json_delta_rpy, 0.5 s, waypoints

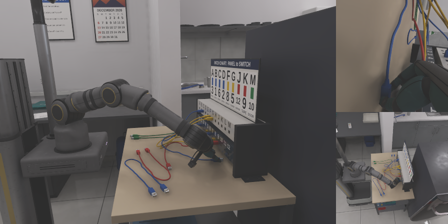R 635 -162 12, 72 5 -69, -7 100 0, 3, tips 13 28 104, 13 49 104, 6 38 53. Base. Camera 352 -933 394, 12 97 -23, 99 -13 -3

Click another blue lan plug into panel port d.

{"arm": {"position": {"x": -46.3, "y": -12.2, "z": 7.1}, "rotation": {"roll": 0.0, "pitch": 0.6, "yaw": -10.8}, "grip": 0.00, "thumb": {"thumb_x": 1.0, "thumb_y": 11.7, "thumb_z": -3.9}, "index": {"index_x": 2.0, "index_y": -11.3, "index_z": -4.2}, "middle": {"middle_x": 0.0, "middle_y": 0.4, "middle_z": -0.6}}}
